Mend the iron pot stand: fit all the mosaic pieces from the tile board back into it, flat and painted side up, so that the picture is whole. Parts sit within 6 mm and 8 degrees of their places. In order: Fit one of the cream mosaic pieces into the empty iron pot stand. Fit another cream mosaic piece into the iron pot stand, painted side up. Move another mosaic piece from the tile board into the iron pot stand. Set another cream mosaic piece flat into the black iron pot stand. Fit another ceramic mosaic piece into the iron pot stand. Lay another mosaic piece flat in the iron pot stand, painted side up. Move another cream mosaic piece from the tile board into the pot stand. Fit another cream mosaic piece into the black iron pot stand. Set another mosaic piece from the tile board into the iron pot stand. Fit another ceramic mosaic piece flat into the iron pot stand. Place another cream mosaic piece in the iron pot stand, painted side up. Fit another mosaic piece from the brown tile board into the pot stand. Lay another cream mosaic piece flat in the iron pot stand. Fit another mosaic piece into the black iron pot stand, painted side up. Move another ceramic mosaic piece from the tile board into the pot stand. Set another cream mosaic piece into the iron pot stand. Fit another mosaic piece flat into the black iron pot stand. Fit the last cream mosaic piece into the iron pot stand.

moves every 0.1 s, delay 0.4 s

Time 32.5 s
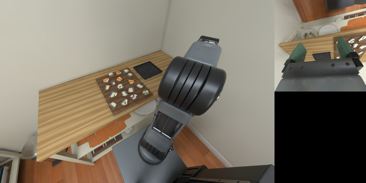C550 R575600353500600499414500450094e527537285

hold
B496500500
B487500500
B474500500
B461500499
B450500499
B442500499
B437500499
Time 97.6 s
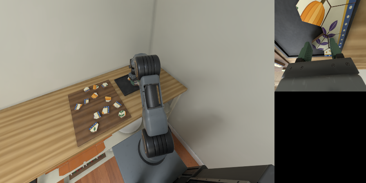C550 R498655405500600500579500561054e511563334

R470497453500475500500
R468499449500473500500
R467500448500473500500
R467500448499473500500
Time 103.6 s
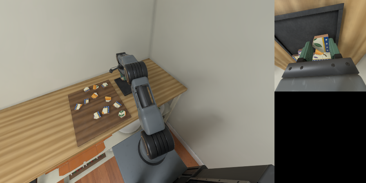C550 R473651418500600499445501584048e499574340

hold
hold
R499504500
R499507500
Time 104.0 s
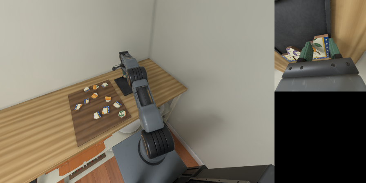C550 R476653426500600500447501585048e500586347

R500507499499500500500
R501504498
R501503498
R500504500
R500503501
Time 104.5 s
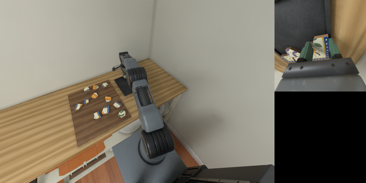C550 R476654426500600500447500585048e500587347

R501502502500500500510
R501500502500500500508
hold
R500500500
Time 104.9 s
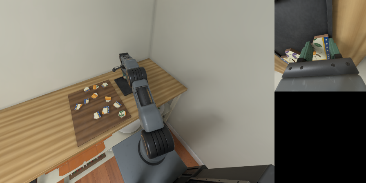C550 R476656425500600499447501585048e500587347

hold
hold
hold
hold
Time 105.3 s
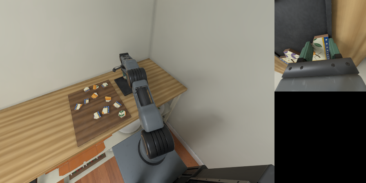C550 R476657426500600499448501585051e500588348

R500494500
R499489499500500500505
R495486495500498500500
R488488488500496500500
R475491478500492500500
R465494468500488500500
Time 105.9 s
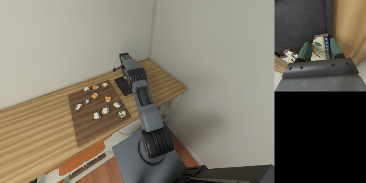C550 R476655426500600499447501585056e500587347

R458498461500486500500
R456499458500485500500
R455500458500484500500
R454500458500484500500
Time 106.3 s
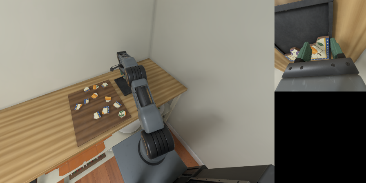C550 R469651419500600499440501580061e496579342

R454500458500485500500
R455500458500485501500
R455500458499485501500
R455501459499485500500
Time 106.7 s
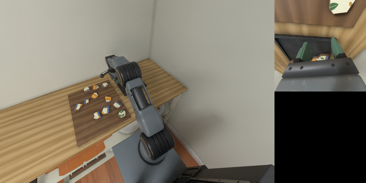C550 R450650402501600500424501565061e488570332

R459503462500486500500
R465505467500488500500
R476504477500492501500
R485504486500495500500
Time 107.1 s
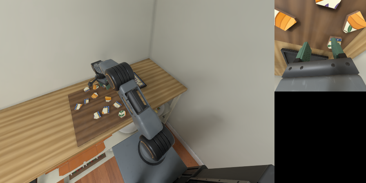C550 R433650386500600500413500549061e482568326

R494502494
R498501498499499500500
hold
hold
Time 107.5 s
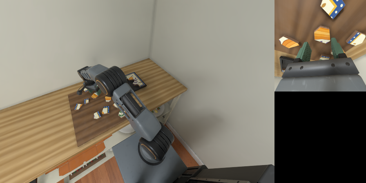C550 R418652371501600500405500532061e475569319

R500508500501500501497
R500515500
R500515500
R500510500
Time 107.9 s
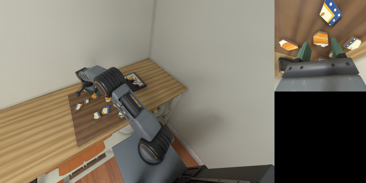C550 R417653370501600499405501530061e474569319

R500504500500501500496
R500502500
R500501501500500500496
hold
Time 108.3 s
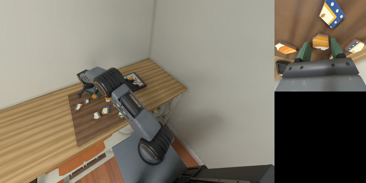C550 R417658370500600500405500530058e474571320

R500500500500500500496
hold
R500499500
R501493500
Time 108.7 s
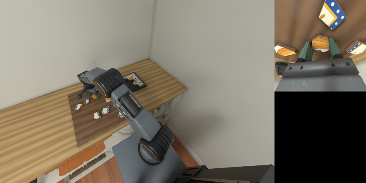C550 R417659370500600500405500531050e473571320

R502487501500500500496
R507482503500503500500
R514481508500506500500
R529485516500512500500
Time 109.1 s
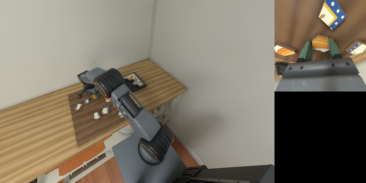C550 R417658370500600500405500531049e474571320

R542490524500518500500
R550495528500521500500
R554498529500522500500
R555500530500523500500
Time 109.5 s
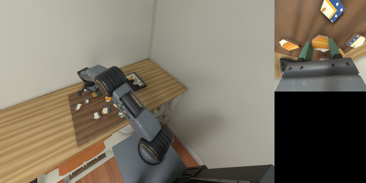C550 R420652372500600500406500535049e476568320

R555500530500523500500
R554500530499523499500
R554500530500523499500
R554501530500523499500
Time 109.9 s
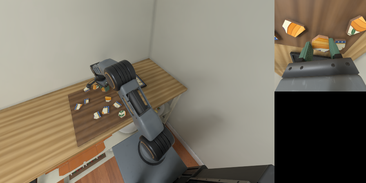C550 R439649383500600500420500560049e486563323

R554502529500523500500
R549504527500521500500
R542507523500518500500
R529507516500512499500
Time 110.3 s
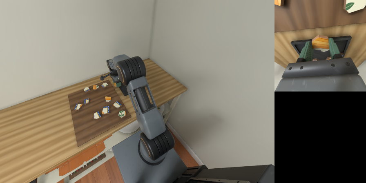C550 R463649396500600499445501584049e496562328

R518506510501507499500
R508502504501503500500
R503501501
R500500500
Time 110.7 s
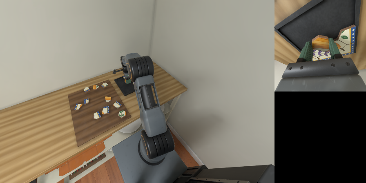C550 R485652408500600499476501597049e506565335

hold
hold
R500504500501500499500
R500508500
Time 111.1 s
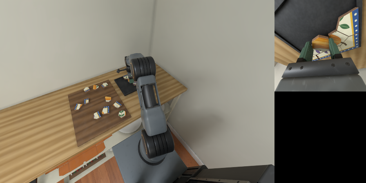C550 R488653409500600500480500598049e507566336

R501509500
R501507501
R502503501
R501501501500501500510
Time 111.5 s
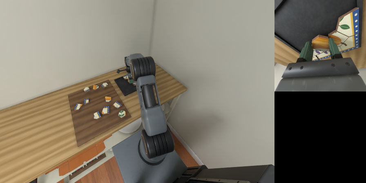C550 R488654410501600500480500598049e507566336

R501500501501500500508
hold
R500500500500500500500
hold
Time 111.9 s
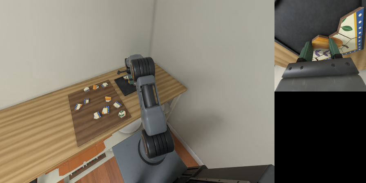C550 R489656410501600500480500598049e507567337

hold
hold
hold
R500494500
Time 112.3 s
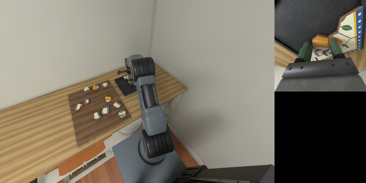C550 R489656410501600501480499598057e507567337

R500489499500500500507
R496486493500499500500
R490488485500498500500
R480491471500496500500
R471495459500493500500
R465498450499492500500
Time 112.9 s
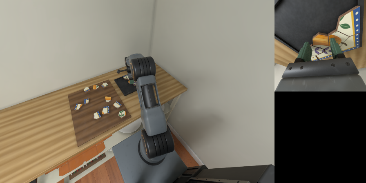C550 R489653409501600501480499598057e507566336

R463499447499492500500
R463500445500492500500
R463500445500491500500
R462500445499491500500
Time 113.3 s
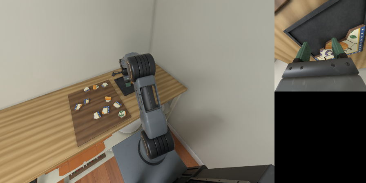C550 R479650396501600501473499596064e504559328

R462500446499492501500
R463500446499492501500
R463500445499492500500
R462500445499492500500
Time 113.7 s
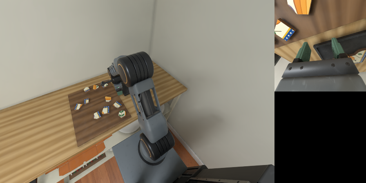C550 R463650373501600501461499592064e500551316

R462501446499492500500
R466503451499492500500
R471505458499493501500
R479505470499495501500
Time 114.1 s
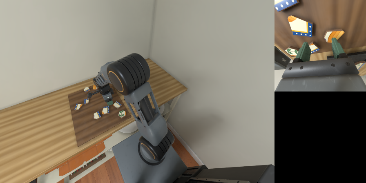C550 R448650350501600501450500587064e495547305

R487504481
R493502492
R498501498
hold
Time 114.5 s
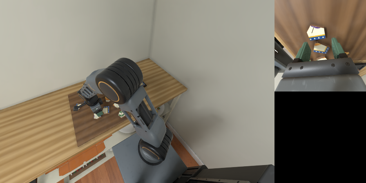C550 R435652330500600500441500581064e490547297

hold
R500508500500499500497
R500516500
R500516500500500499500
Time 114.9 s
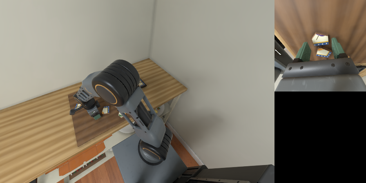C550 R432652327500600500440500580064e488547296

R500509500
R500504500500500500496
R500502500500500500496
hold
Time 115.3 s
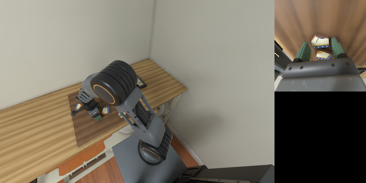C550 R433657327501600500440501580063e486549297

R500500500500500500496
hold
R500500500500500500496
hold
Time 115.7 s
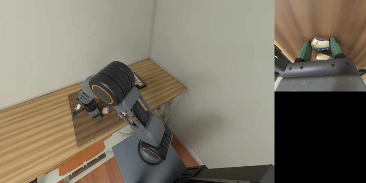C550 R432658327501600500440501580057e485549298

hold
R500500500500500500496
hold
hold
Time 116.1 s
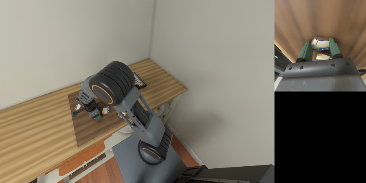C550 R432658327501600500440501580051e485549298

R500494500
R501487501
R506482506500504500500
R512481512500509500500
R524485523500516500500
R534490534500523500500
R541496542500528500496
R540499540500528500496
